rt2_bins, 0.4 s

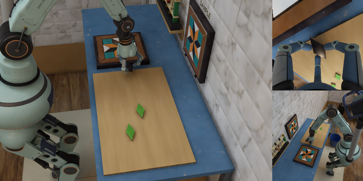R 418 71 43, 8 -1 -100, 55 -83 5, 35, tips 0 -25 132, 24 13 132, -21 12 132. Base. Camera 249 -1085 1003, 13 71 -69, 99 -17 1

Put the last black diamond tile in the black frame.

0 118 191 138 127 138 151 219 128 128 128 128 128 128 128 128 128 128 128 128
